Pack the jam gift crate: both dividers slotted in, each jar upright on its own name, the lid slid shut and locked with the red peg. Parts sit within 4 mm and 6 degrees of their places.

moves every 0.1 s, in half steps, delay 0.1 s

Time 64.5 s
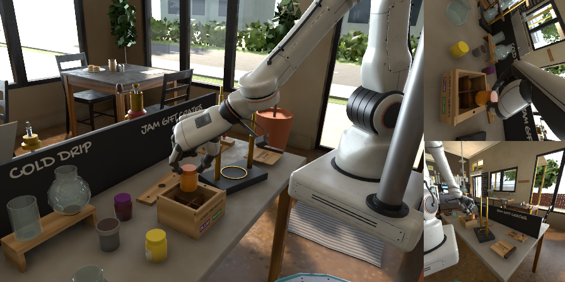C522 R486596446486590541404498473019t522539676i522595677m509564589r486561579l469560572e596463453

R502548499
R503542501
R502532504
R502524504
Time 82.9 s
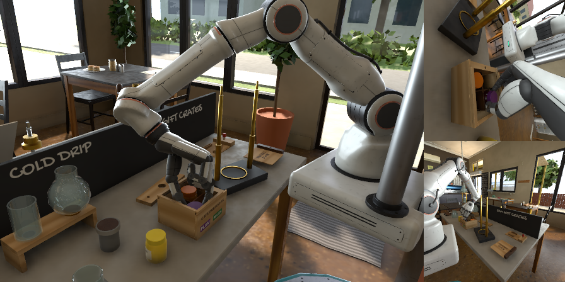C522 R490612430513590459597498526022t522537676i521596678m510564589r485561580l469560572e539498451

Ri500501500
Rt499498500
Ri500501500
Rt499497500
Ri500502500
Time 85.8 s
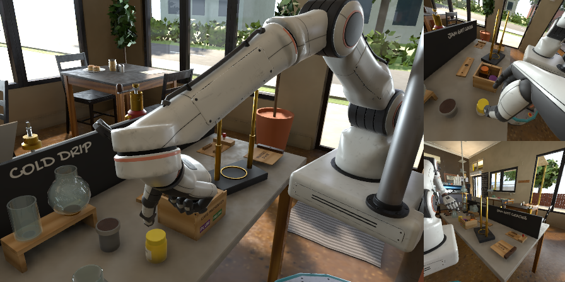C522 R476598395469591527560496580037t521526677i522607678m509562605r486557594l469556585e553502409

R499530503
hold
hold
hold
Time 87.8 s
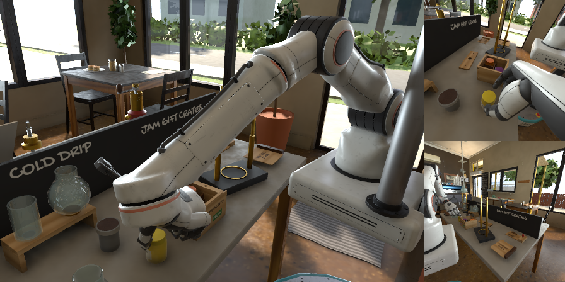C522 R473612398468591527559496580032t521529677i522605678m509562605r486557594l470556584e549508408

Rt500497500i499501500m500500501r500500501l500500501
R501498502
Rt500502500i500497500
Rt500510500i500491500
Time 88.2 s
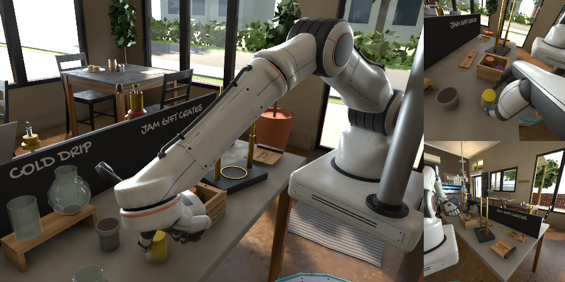C522 R473613398468591527559497581032t521529677i521604678m509562605r486557594l470556584e549509408

Rt500512500i500488500
Rt500511500i500488500
Rt500500499i500499500
Rt500508497i501492497m500500498r500500498l501500498
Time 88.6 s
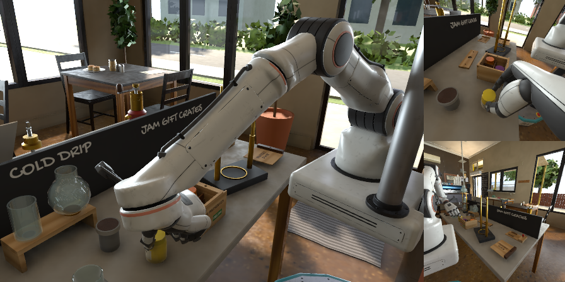C522 R473613398468591527559497581020t521537677i521596679m509561605r486557594l470556585e549509408

Rt501517495i502484495m500499495r500500496l501500496
Rt502523494i503479494r500500496
Rm500500495r500500496l501501496
Ri503479494m500500495r500500496l501501496
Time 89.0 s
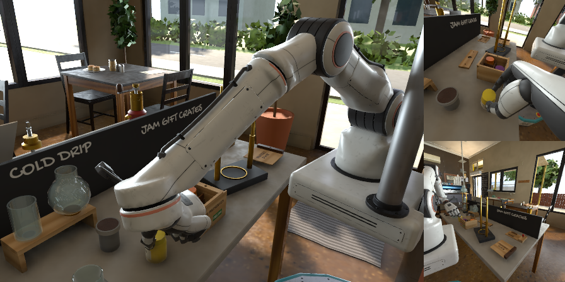C522 R473613398468591527559497581017t521539676i522594678m509561600r486557589l470556580e549509408

Rr500500496
Rm500500496r500501496l500501497
Rm500500496r500501496l500501497
R501494502
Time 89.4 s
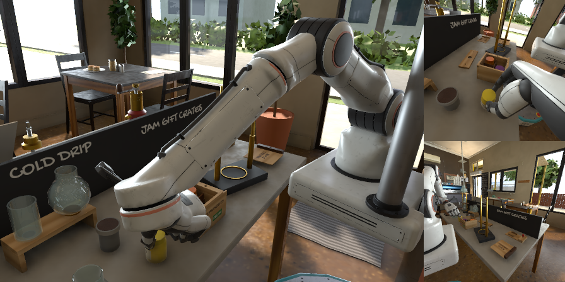C522 R473613398468591527559497581017t521539676i522594678m509561594r486557584l470558576e549509408

R501476502m500501496r499501496l500501497
R501456502
R502444504500498500500
R505438509500494500500m500502498r500502499l500501499
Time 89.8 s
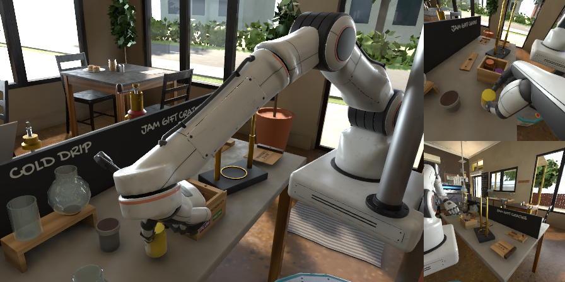C522 R473607398468591527559497581018t521539676i521594678m509562591r486558581l469559573e550506409

R509434525500484500500
R511434542501474502500
R514436556503462501500r499502499
R518440563504456503500
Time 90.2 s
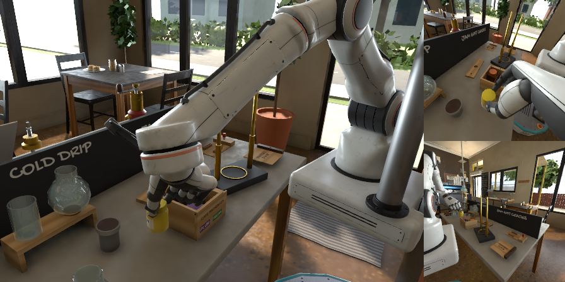C522 R474593404464591521545497589019t521539676i521594678m509564589r486560580l469559572e557493415

R520446571502456504500
R521452577501456502500
R523462585503454501500
R526474590504454503500
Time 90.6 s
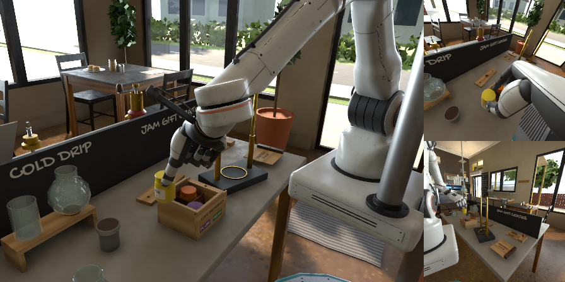C522 R477583419457590507511498599019t521539676i521594678m509564589r485561579l469560572e574474430

R526498586502458504500
R525520575501462502500
R519538547501476502500
R510544518
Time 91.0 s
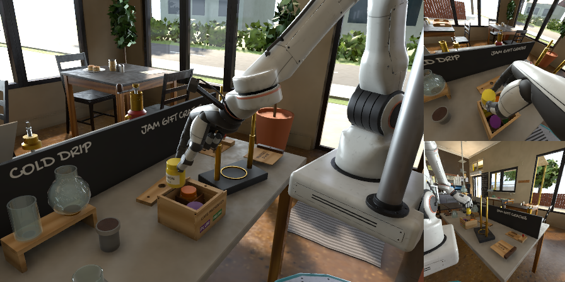C522 R482584436455589493480497598019t521539676i521594678m509564589r485561579l469560572e591465446

R503530501
R503508501502502499500
hold
hold
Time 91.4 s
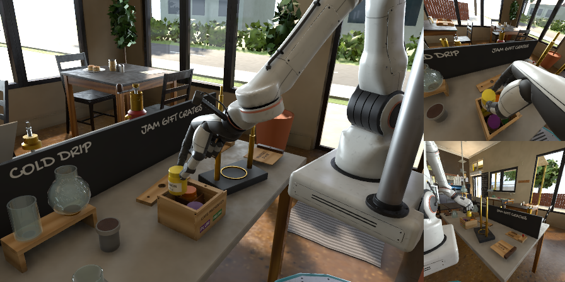C522 R483589436455589493479497598019t521539676i521594678m509564589r485561579l469560572e590465445

hold
R496518500501506497500
R491536500502512495500
R494550501503510496500
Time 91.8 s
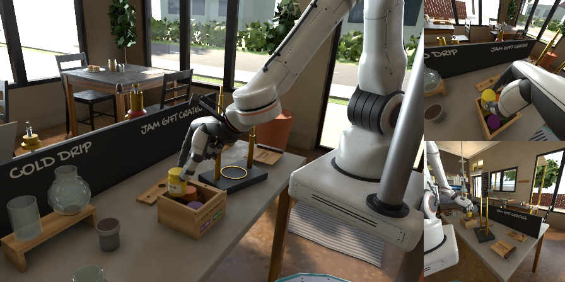C522 R482593436457590496484496599019t521539676i521594678m509564589r485561579l469560572e585467443

R502554504
R504552503
R504548503
R503540501
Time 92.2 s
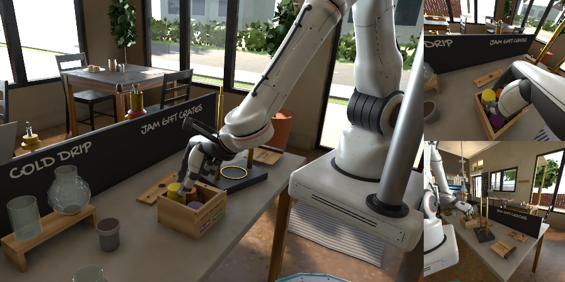C522 R482604437457590498485496599019t521539676i521594678m509564589r485561579l469560572e578470439

R501532502
R498524501
R498518501
hold
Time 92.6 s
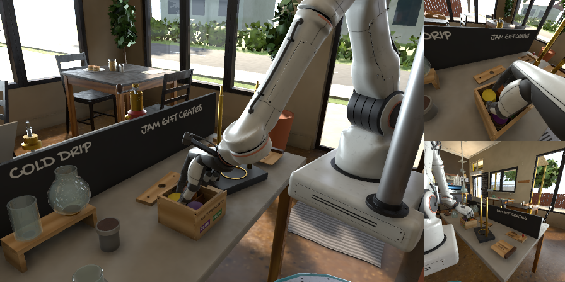C522 R481612437457590498485496599019t521539676i522594678m509564589r485561579l469560572e571474435

R503500501
hold
hold
R501500502t502516496i502485496
Rt501505499i501495499
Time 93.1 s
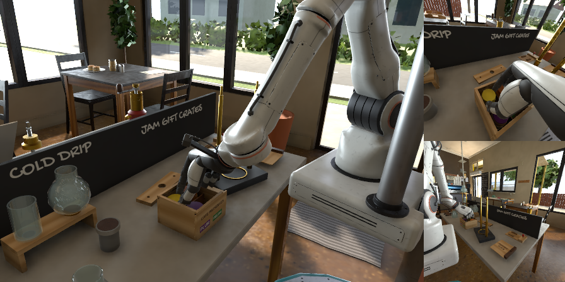C522 R481612437457590498485496599019t521539676i521594678m509564589r485561579l469560572e571474435

Rt500499500i500501500
Rt500499500i500501500
Rt500498500i500502500
hold
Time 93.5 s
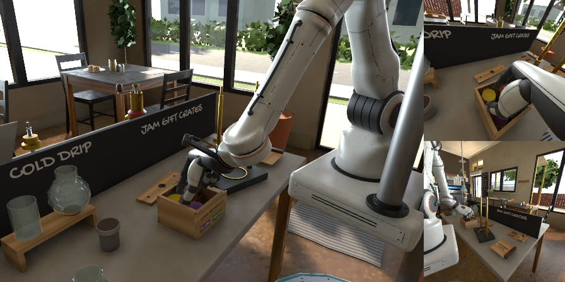C522 R481612437457590498485496599021t521537676i521596678m509564589r485561579l469560572e571474435

hold
hold
R508488502t499498500
R514472504i500501500
R521458505r501500500l499500500
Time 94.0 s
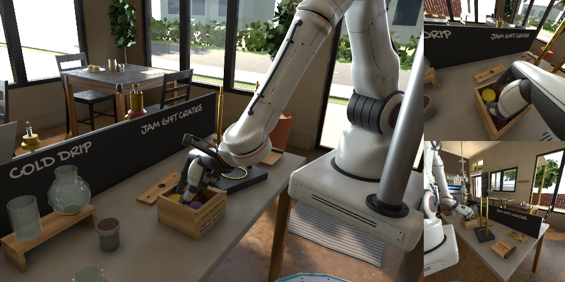C522 R482610437457590498485495599023t521536676i522597678m509564589r485561579l469560572e574472437

R525448505i500501500m500498506r501498505l500497503
R523440506m500499508l500498504
R518436508499500498500t501499500i500501500m500499508r500496506l501498508
R501442527i500501500r499498507l501499505
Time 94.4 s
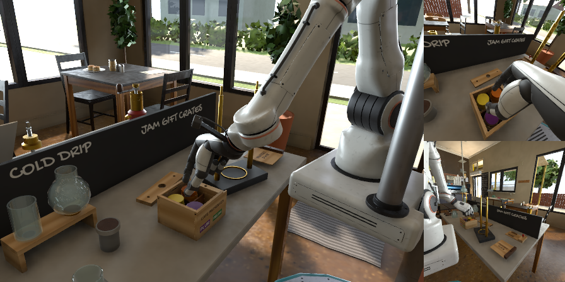C522 R487598438457590497485496599024t521535676i522598678m509562595r486559584l468557576e586467443

R482446546500498496500t500498500i499501500m500500503r499499506
R468452558502498495500i500501500m500500503r500501505l501500502
R464456563502500495500i500501500m500500503r500500503l501500502
R460458569502498495500i500501500m499500503r500500503l501500502
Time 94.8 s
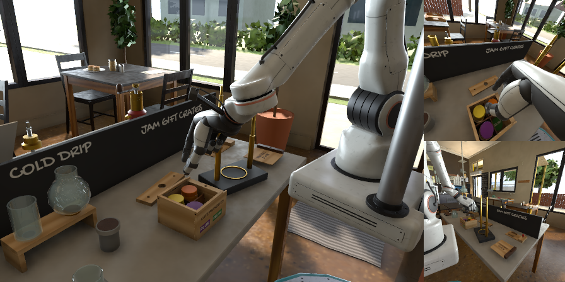C522 R483588446460592497484496599026t521533676i521599678m509562599r486557591l469556580e591465448

R457458571502498495500t500499501i500501500m499500503l501500502
R454458575503500494500m500500503l500500502
R451458577503500494500t500498500i500501500m500500503
R450460579503498494500t500499500l500499501
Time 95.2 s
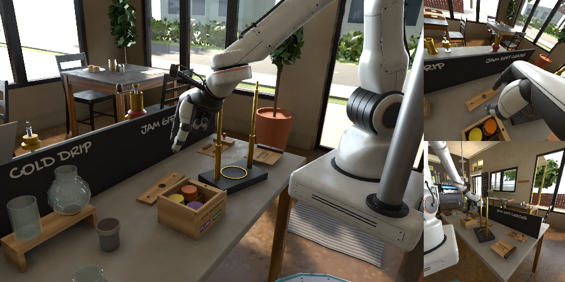C522 R474579462465594497482497598028t521532677i522601678m509562603r486557594l470556583e591464452

R450462579503498494500t500498500i500501500m500500502l501499501
R449462582503498494500
R449464582503498494500i499501500
R447468583503498494500t500499500
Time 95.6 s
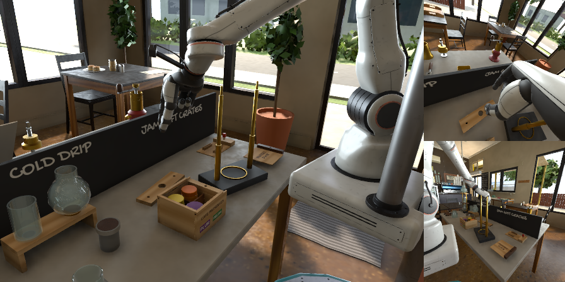C522 R463571479472596497480497598030t521531677i522603678m509561605r486557594l470555585e585466455

R447472583505498493500t501498500i500501500
R447476588504496491500t500498500i500501500
R448482589504496491500t500498500i500501500
R448490589505496488500i500501500
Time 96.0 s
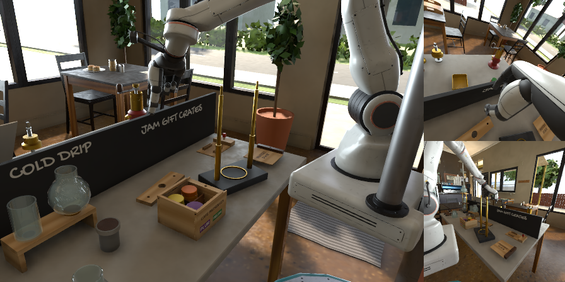C522 R450565500480598498476497597033t521529677i521604678m509562606r486557594l470555585e571471461

R449500587507496487500t500499500i500502500
R451510590508496485500t500499500
R455522588508494485500t500498500
R458532586508494482500
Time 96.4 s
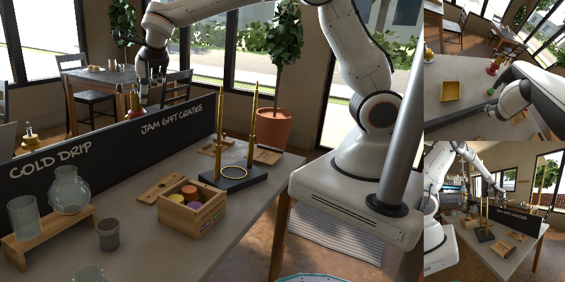C522 R439566520492600501472497596035t521528677i521606678m509562606r486557594l470555585e555482469

R462542584509494479500i500501500
R469552581511492478500
R480560577512490475500
R499568566513488470500
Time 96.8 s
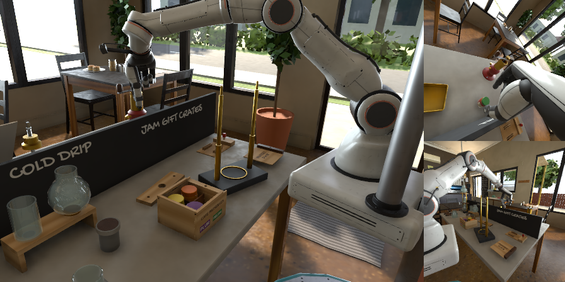C522 R432576539510599507465497594037t521526677i522607678m509562606r486557594l470555585e539502478

R518578550516488466500
R529584532516488471500
R529582521514490476500
R521570509509494486500
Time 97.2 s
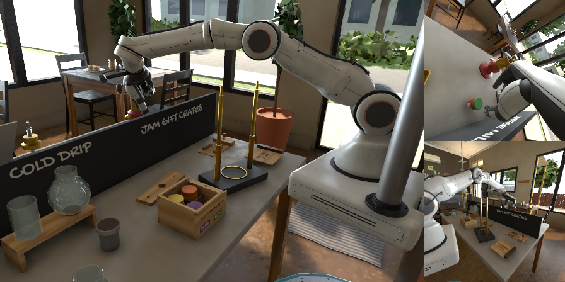C522 R437592550532593518456497590037t521526677i522607678m509562606r486557594l470555585e532515480

R509554500
R504526498502500499500
R502506499
hold
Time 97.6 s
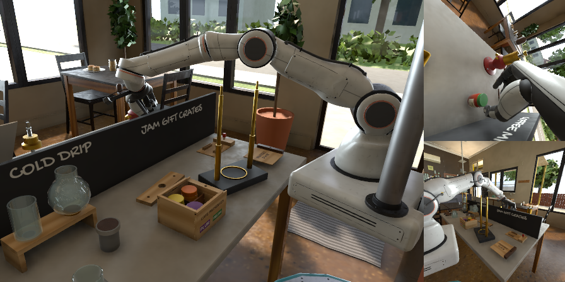C522 R438602551536591521455497589037t521526677i522607678m509562606r486557594l470555585e531518480

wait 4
R504496498
hold
hold
hold
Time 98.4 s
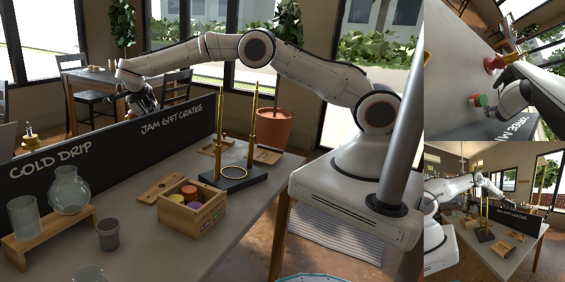C522 R438602550536591521455497589037t521526677i522607678m509562606r486557594l470555585e531518480

R509514500
R513530500
R513536500
R507534501t500502500i500497500
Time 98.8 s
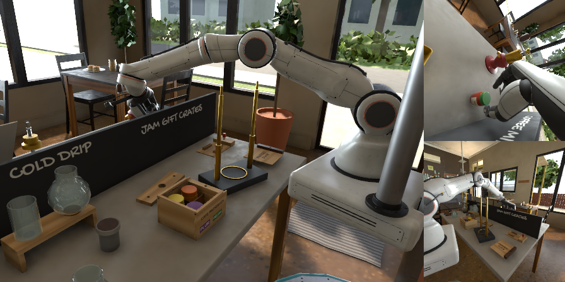C522 R440607550536591521455497589037t521526677i522607678m509562606r486557594l470555585e531518480

R504532500t500505499i500495499m500500499
R504526500t500502500i500498500m499500500
R504512500t500505500i500496500m500500499r500500499l500500499
Rt500499500i500501500m500500501r500500501l501500500
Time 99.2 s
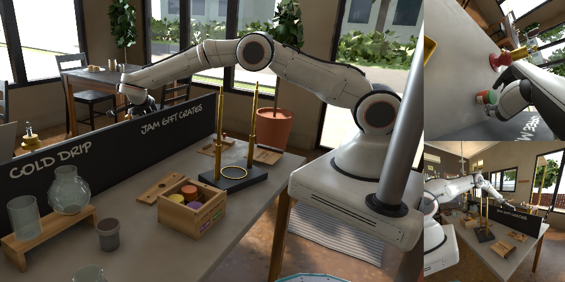C522 R440614551536591521455497589031t521530676i522604678m509562605r486557594l470555584e530520481

Rt500499500r500500501
Rt500502500i500498500m500500501r500500501l500500501
R502498499t500509500i500491500
Rt500511500i500489500r500500499
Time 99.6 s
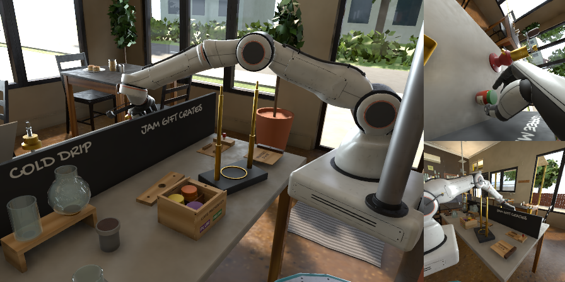C522 R440613551536591521455497589027t521533676i522601678m509561606r486557594l470555585e530520481

Rt500511500i500489500
Rt500499500i499500500
Rt501506498i501492498m500500498r500500498l501501498
Rt501515495i502484495m500499495r500500496l501501496
Rt502521494i503479494r500500496
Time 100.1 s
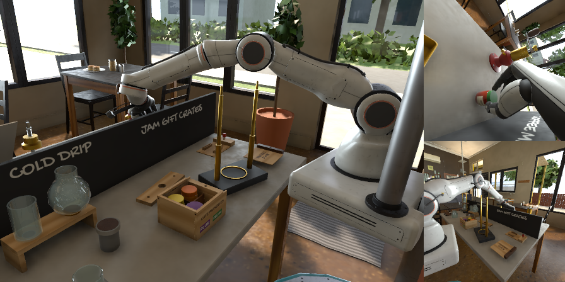C522 R440613550536591521455497589020t521537676i522596678m509562605r486557593l470556584e530520481

Rm500500495r500500496l501501496
Rt502522494i503479494m500500495r500500496l501501496
Rr500501496
Rm500500496r500501496l500501497
